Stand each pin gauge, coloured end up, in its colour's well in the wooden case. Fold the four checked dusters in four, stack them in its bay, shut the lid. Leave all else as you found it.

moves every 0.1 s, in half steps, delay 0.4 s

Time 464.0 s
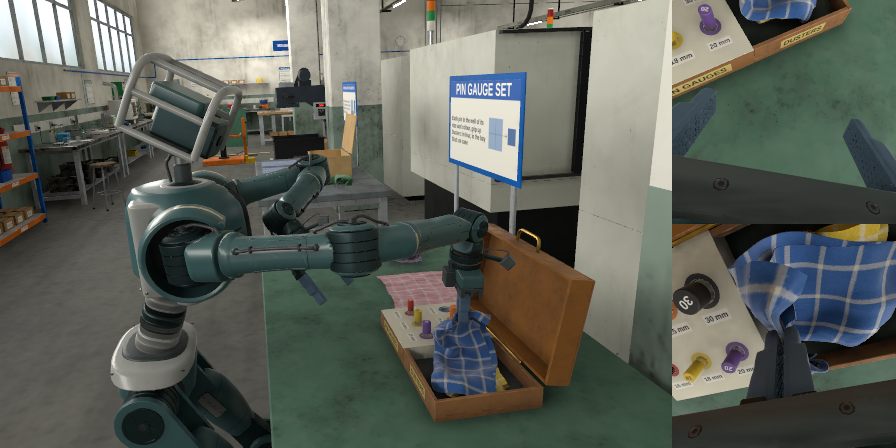C515 R561628509498599512501512401003e502568456 L493615526557574465448500414110e480560616

R496516473510508503500
R496518473510508503500
R497518475510506503500
R496520476510506503500
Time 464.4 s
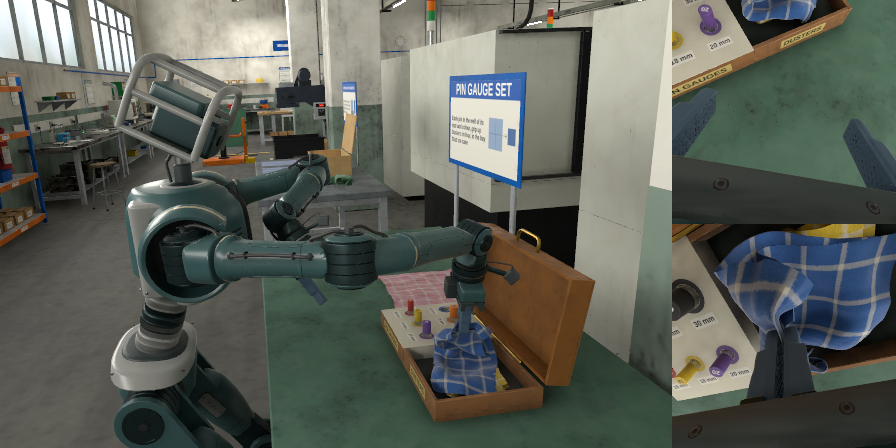C515 R560632503497598520495520402003e500571450 L493615526557574465448500414110e480560616

R497520478510506503500
R497520478508504504500
R498520477507504503500
R497520478508504501500
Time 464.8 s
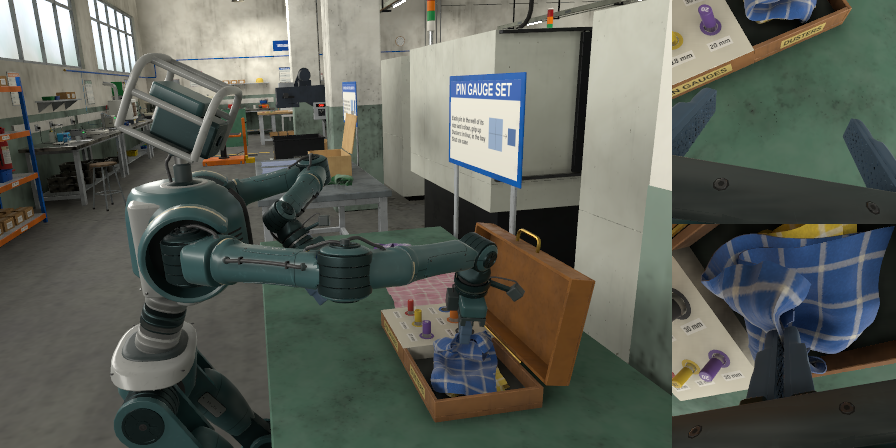C515 R559636498496596526490526404003e498574444 L493615526557574465448500414110e480560616

R497520478508504501500
R497520478508506504500
R498520480508506504500
R497522482
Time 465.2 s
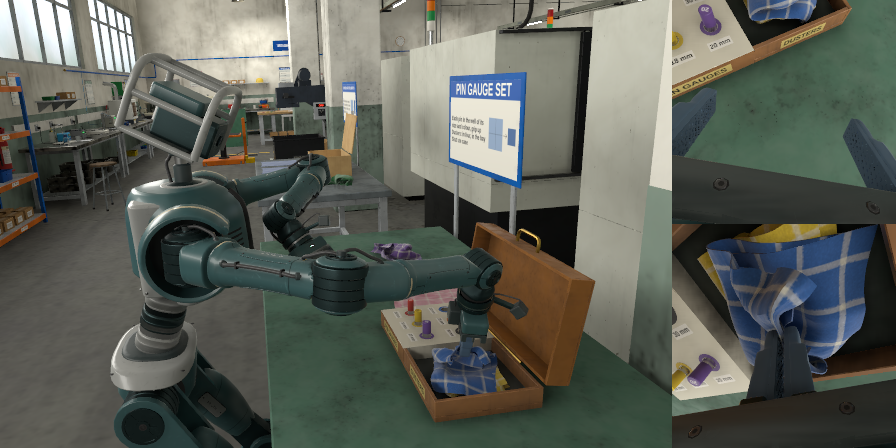C515 R558640493495595532486531406003e496577440 L493615526557574465448500414110e480560616

R498524487
R498526490
R499526491
R498516494
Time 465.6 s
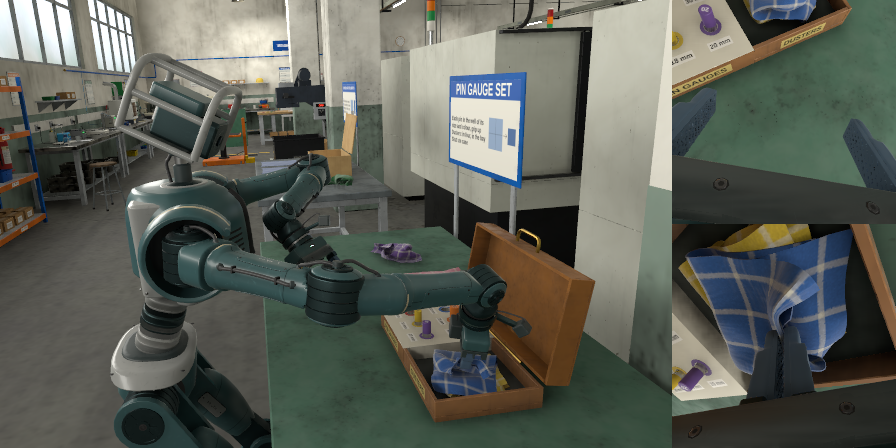C515 R557645489494593537482536408003e494580437 L493615526557574465448500414110e480560616

hold
R500500500
hold
R500500500500500500521
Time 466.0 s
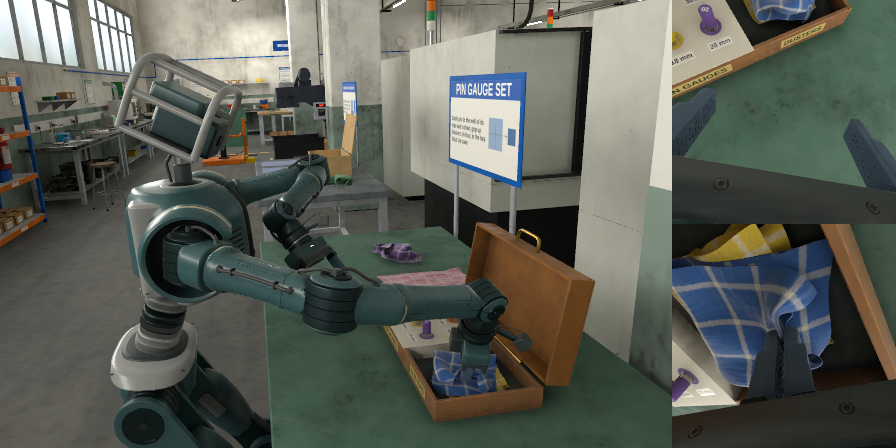C515 R557650487494593537482536408003e494582437 L493615526557574465448500414110e480560616

hold
hold
hold
hold
hold
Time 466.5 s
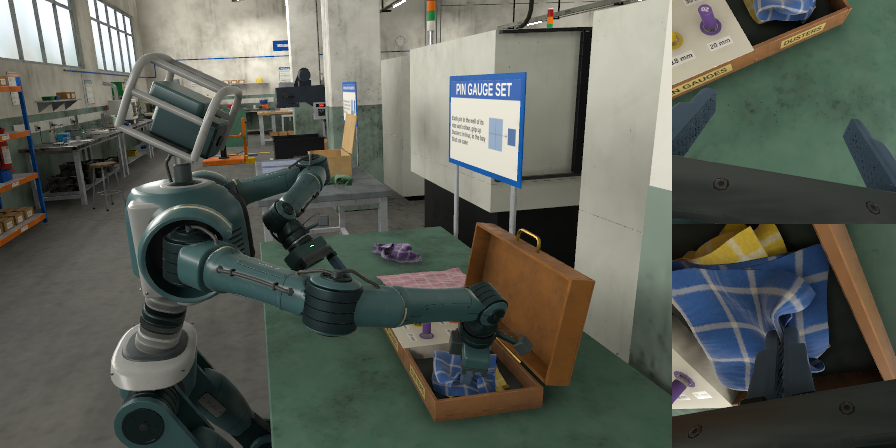C515 R557650487494593537482536408010e493582437 L493615526557574465448500414110e480560616

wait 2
R501482494496498498500
R502464489492496496500
R502454486490494497500
R500456490490494497500
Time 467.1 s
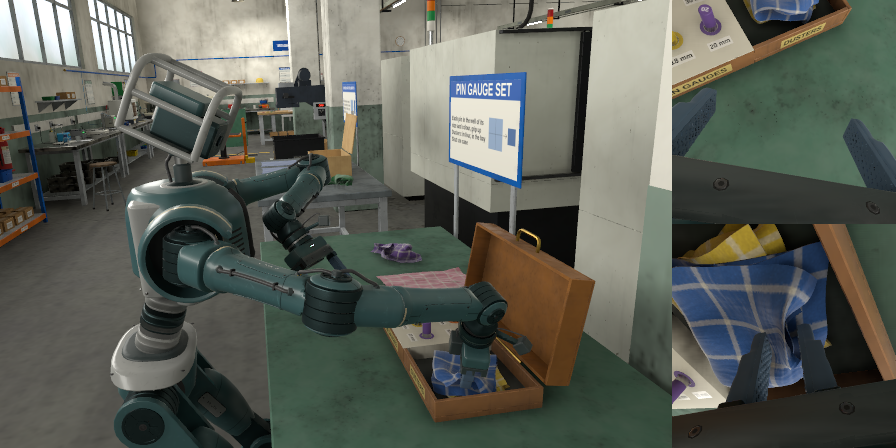C515 R557650487494593537482536408024e493582437 L493615526557574465448500414110e480560616

R502458503485494496500
R501460519482492495500
R502458530479490495500
R502460528478490496500
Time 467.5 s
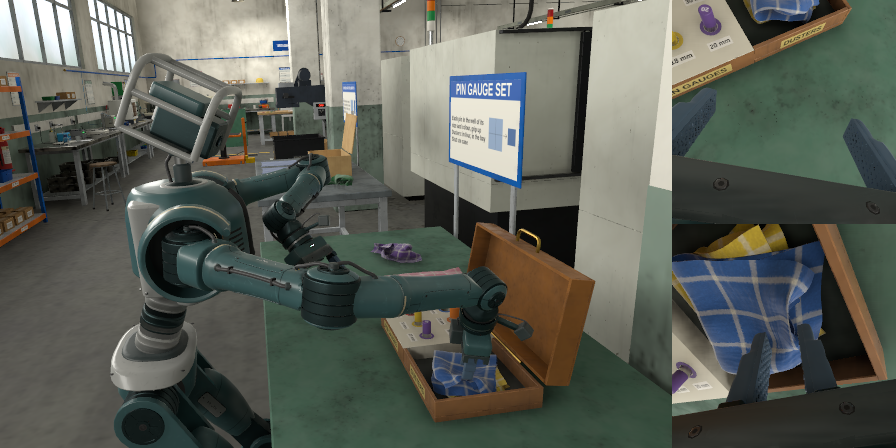C515 R557641484495595531486531406024e493577436 L493615526557574465448500414110e480560616

R501460529479490495500e517460535
R502458530479490495500e516464537
R503458529479492495500e516468540
R504462527479492495500
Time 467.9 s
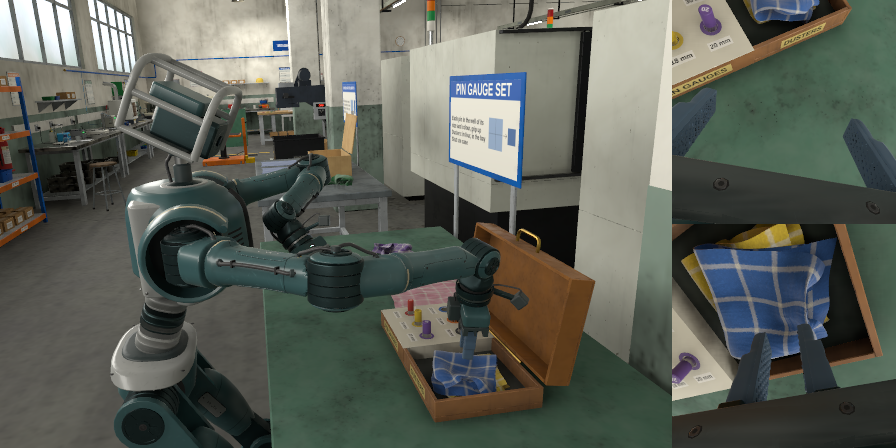C515 R558633489497598517494517402024e496571441 L493615526557574465448500414110e480560616

R501476516
hold
R499500498500500500500
hold
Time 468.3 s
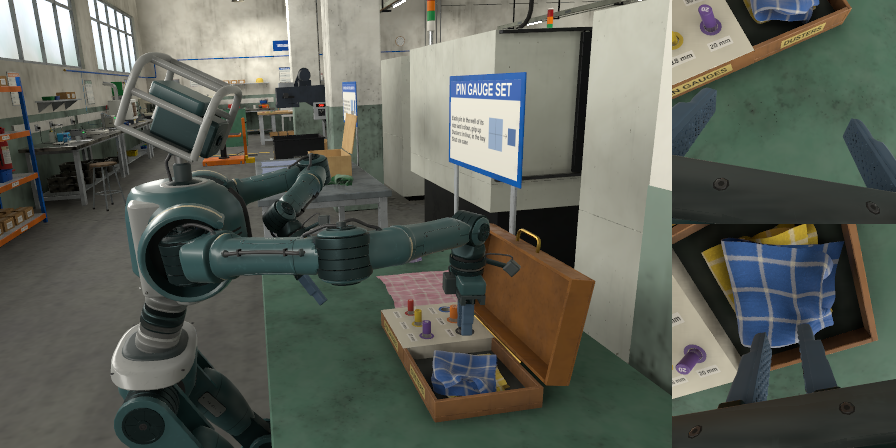C515 R559624495500600502500502400024e499564449 L493615526557574465448500414110e480560616

R500502497500500500476
R501514487500498500500
R500528476500496500500
R498534470500496500500
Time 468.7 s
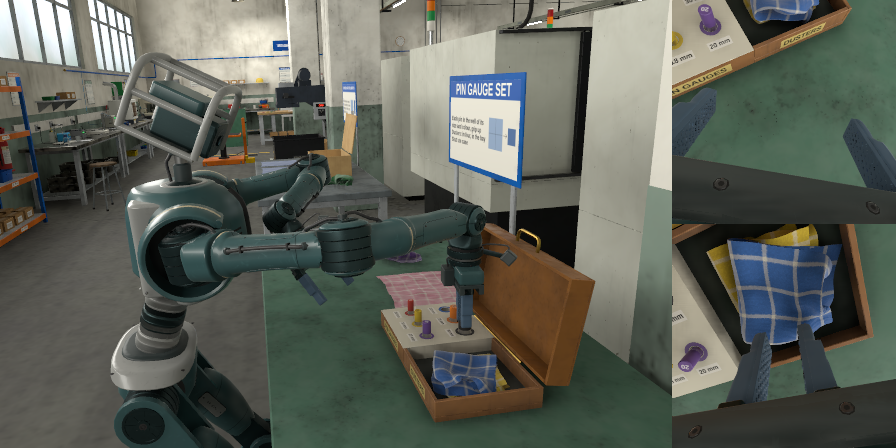C515 R558623496500600500501500400024e500563450 L493615526557574465448500414110e480560616

R498534470500496500500
R500534468500496500500
R501534470500496500500
R500534468500496500500
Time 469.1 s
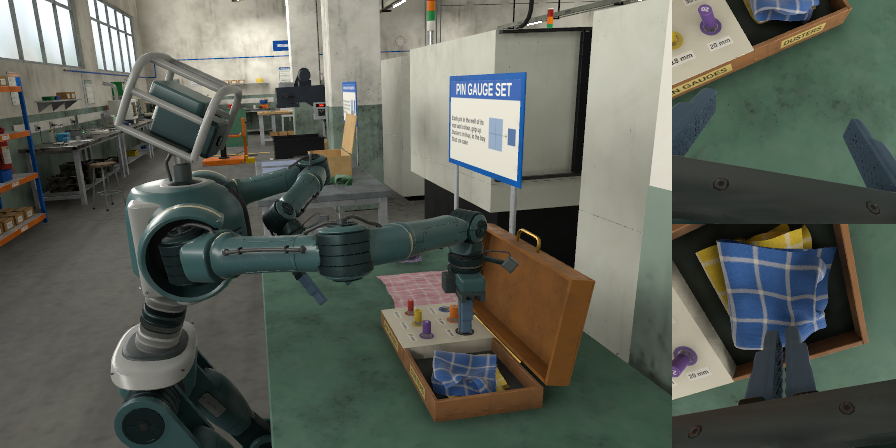C515 R558628492500600500503500400000e499566447 L493615526557574465448500414110e480560616

R498532470500496500500
R498534470
R499534471500496500500
R501536480
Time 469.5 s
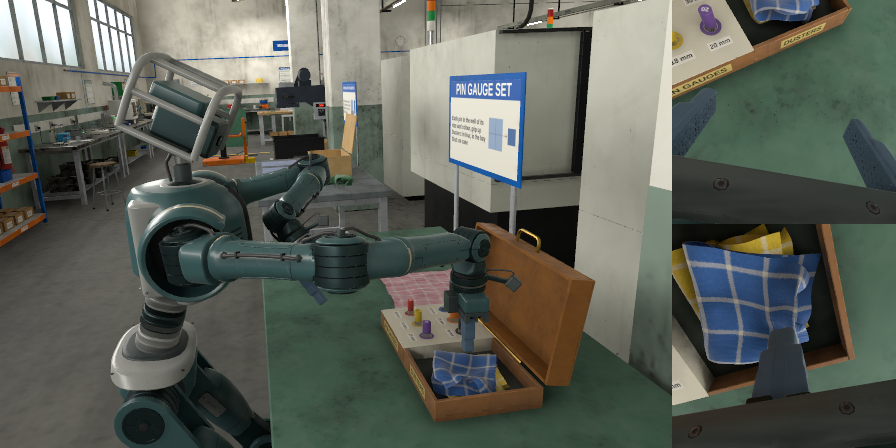C515 R558636484500600500507500400000e497569443 L493615526557574465448500414110e480560616

R502538489
R504538495
R502540496
R502540496
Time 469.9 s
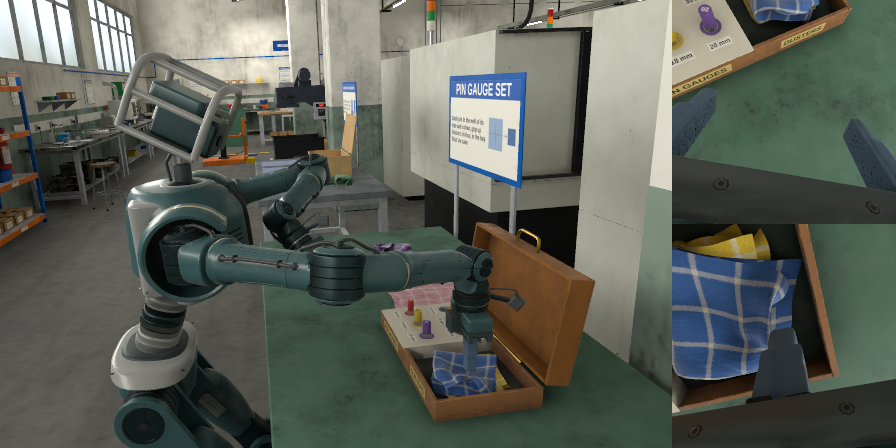C515 R558642479500600500509500400000e496572440 L493615526557574465448500414110e480560616

R501536494
R500522497
hold
hold
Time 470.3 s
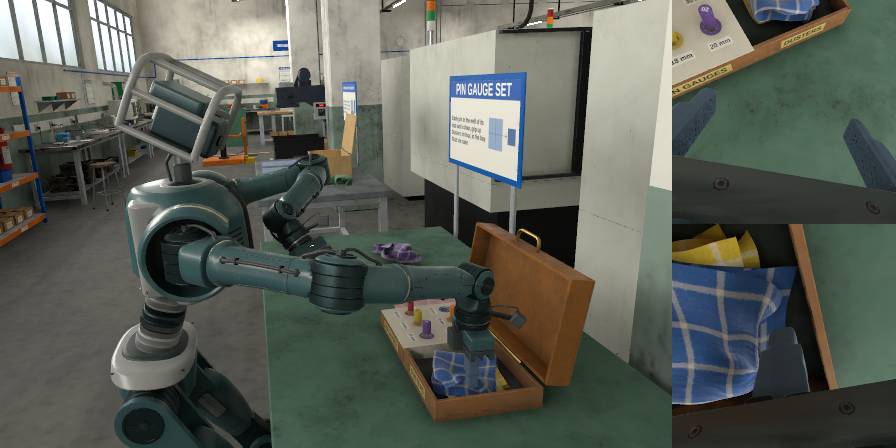C515 R558650478500600500509500400000e496576441 L493615526557574465448500414110e480560616

hold
R508500501
R514500502
R516500506
R516500506500502500500
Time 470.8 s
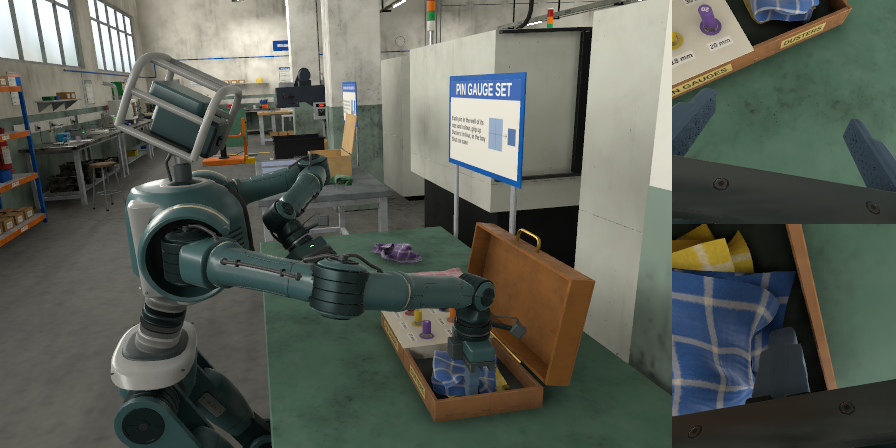C515 R558653478500600500509500400000e496578441 L493615526557574465448500414110e480560616

R516500506
R515502504
R516500501
R516498499
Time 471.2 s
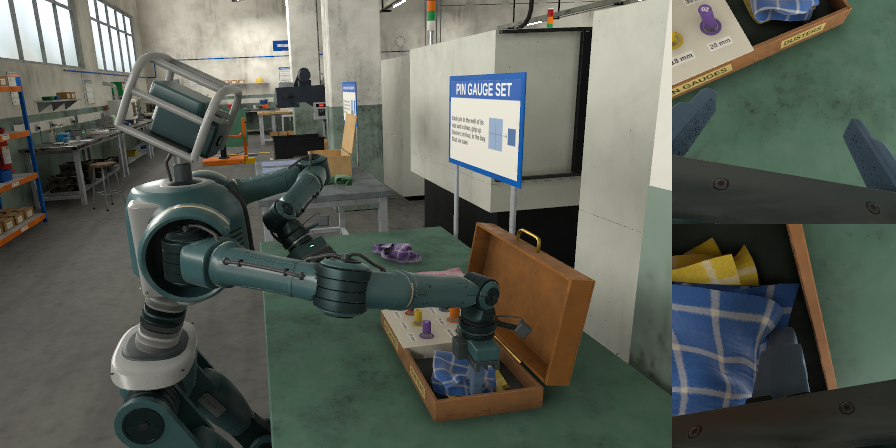C515 R561653478500600500508500400000e498578445 L493615526557574465448500414110e480560616

R518498497
R518498495
R517498496
R517496496
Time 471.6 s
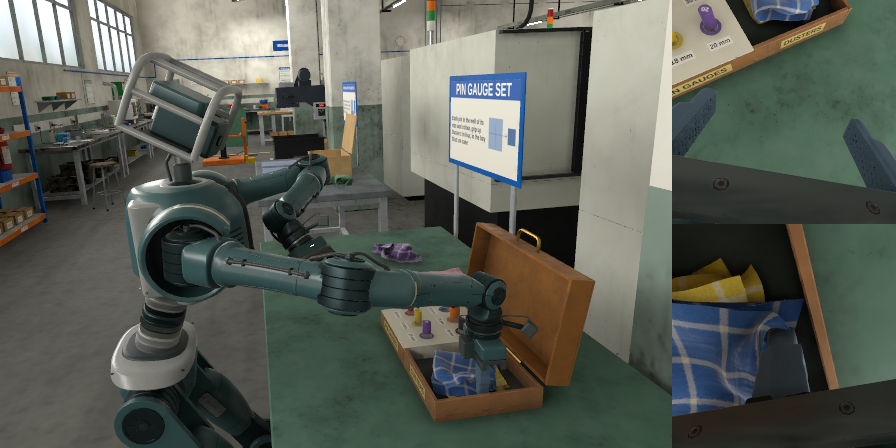C515 R565653479500600500508500400000e500579448 L493615526557574465448500414110e480560616

R513492498
R510488500
R507484500
R507484500
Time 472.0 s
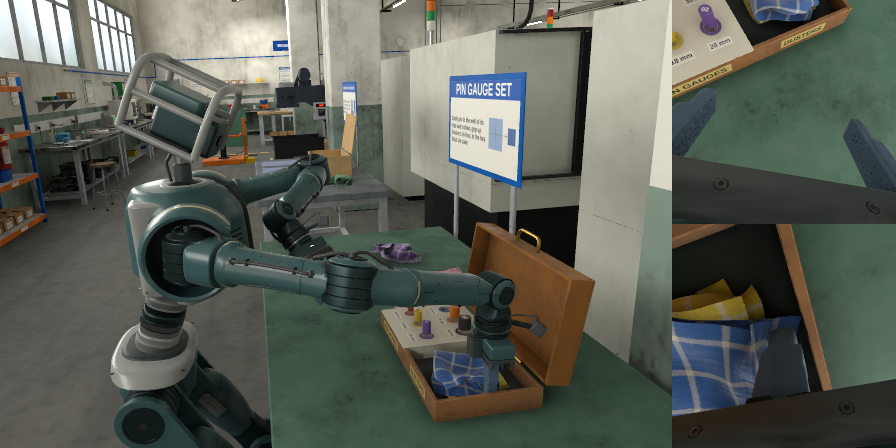C515 R568653478500600500508500400000e501580451 L493615526557574465448500414110e480560616

R507486500
R507486500
hold
hold
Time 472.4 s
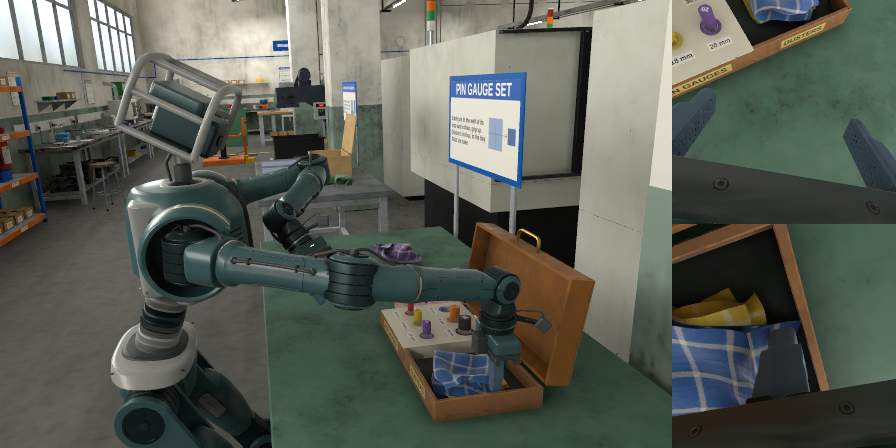C515 R570650478500600500508500400000e501579453 L493615526557574465448500414110e480560616

hold
hold
hold
R491482516500502500540
